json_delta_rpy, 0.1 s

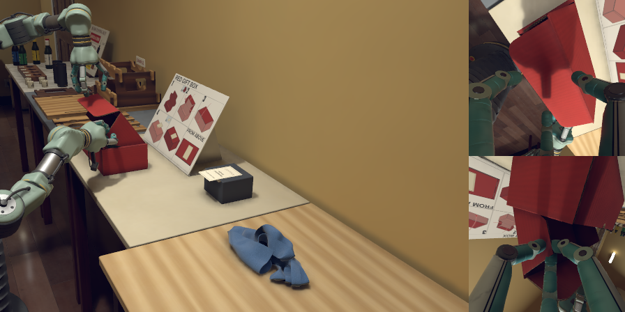R 571 -127 139, 71 67 -22, -61 74 27, 5, tips 0 -10 146, 7 8 147, -4 10 146. L 556 43 252, 7 -5 -100, 100 5 7, 79, tips 0 47 147, 41 -24 146, -41 -24 147. Base. Camera 169 -1548 635, 49 79 -36, 86 -51 5

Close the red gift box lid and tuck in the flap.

{"right": {"grip": 0.02}, "left": {"rotation": {"roll": 0.0, "pitch": 0.2, "yaw": 0.0}}}
